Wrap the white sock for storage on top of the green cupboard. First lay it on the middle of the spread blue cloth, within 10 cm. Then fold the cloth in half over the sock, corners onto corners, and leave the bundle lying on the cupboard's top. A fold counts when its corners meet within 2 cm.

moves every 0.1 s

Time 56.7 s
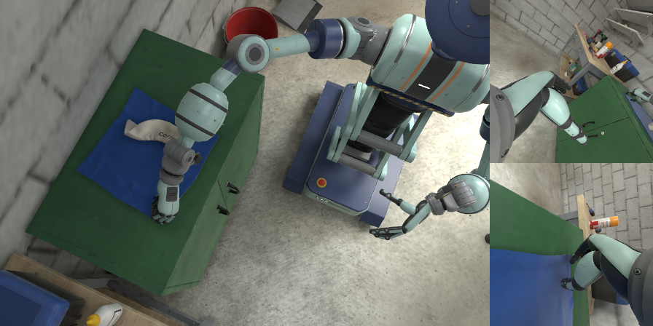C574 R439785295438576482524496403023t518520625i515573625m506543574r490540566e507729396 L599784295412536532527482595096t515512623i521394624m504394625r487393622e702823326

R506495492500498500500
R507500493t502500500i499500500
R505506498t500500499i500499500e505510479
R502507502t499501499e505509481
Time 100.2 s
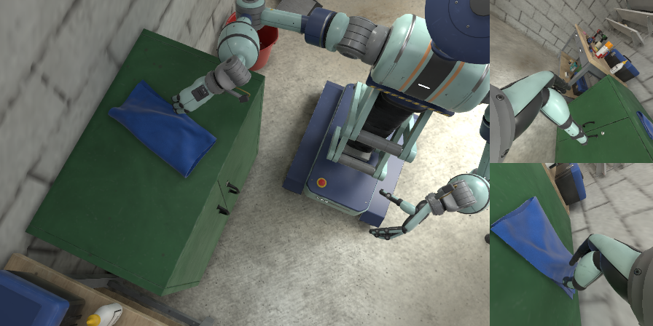C574 R453771378446580524433476429016t515525624i515569625m506543574r490540566e510774458 L599784295412536532527482595096t515512623i521394624m504394625r487393622e702823326

R458502534500486502500t500499500e513526509
R457505532500486501500
R457508529500486501500t500498500i499502500
R459509527499487501500
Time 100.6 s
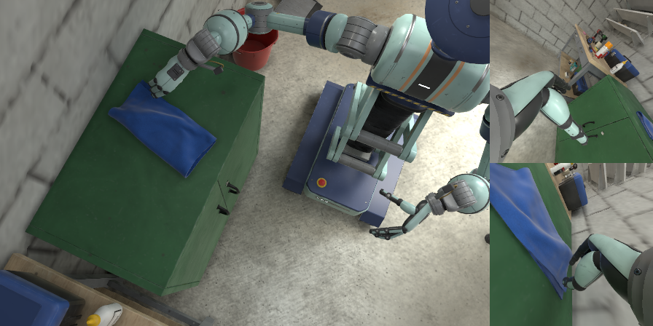C574 R435773391441580512450475417018t515524624i515570625m506543574r490540566e516785462 L599784295412536532527482595096t515512623i521394624m504394625r487393622e702823326

R461509526499488501500
R469507521500490501500
R479504514500493501500
R490502508
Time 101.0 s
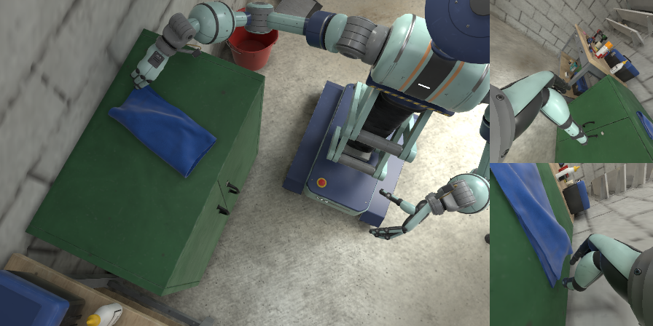C574 R421776399439579502463474411019t515523624i515571625m506543574r490540566e516785462 L599784295412536532527482595096t515512623i521394624m504394625r487393622e702823326

R497500504
R501499501500500500500
R501499501
R501500501
R500505498i500499500
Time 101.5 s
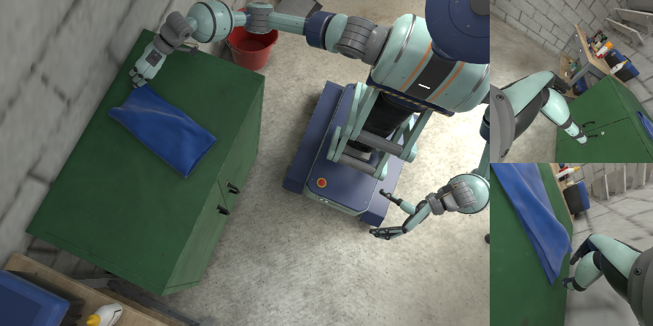C574 R420776400439579501464474411019t515523624i515571625m506543574r490540566e516785462 L599784295412536532527482595096t515512623i521394624m504394625r487393622e702823326

R499511495t500501500
R498514495t501503500i501496500r500500499
R498514496t500500501i500499500r500501500
R500512498t500501500i500498500
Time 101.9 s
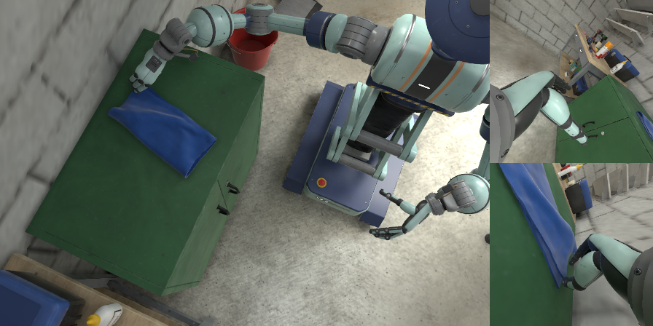C574 R419782397439579502464474411016t515525624i515569625m506543574r490540566e516786461 L599784295412536532527482595096t515512623i521394624m504394625r487393622e702823326

R501510501i500501500
R502506501
Rt501499500r500499500
hold
